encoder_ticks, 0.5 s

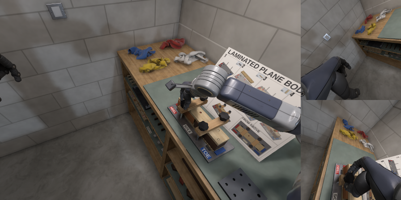R joints 43 79 -81 104 50 -81 59, 531 -146 143, 0 0 -100, 100 0 0, 28, tips 15 22 124, 21 65 126, 4 65 125, -10 43 56, -22 42 51. L joints 89 97 -49 103 96 -92 18, 403 383 342, 0 0 -100, -100 0 0, 44, tips 15 -6 124, 15 -87 125, 6 -44 74, -10 -40 66, -21 -39 59. Torso joints 589. Base. Head 0 46. Camera 114 1 592, 69 0 -72, 0 -100 0
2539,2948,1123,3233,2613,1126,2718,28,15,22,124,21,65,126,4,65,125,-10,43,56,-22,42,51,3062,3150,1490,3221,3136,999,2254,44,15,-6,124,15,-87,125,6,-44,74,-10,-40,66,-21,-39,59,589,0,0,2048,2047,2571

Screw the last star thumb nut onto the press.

2384,2955,1131,3164,2536,847,3107,13,19,62,107,20,40,116,5,44,115,-10,43,56,-21,41,51,3064,3149,1492,3223,3137,998,2255,44,15,-6,124,15,-87,126,6,-44,74,-10,-40,65,-21,-39,59,589,0,0,2048,2047,2571
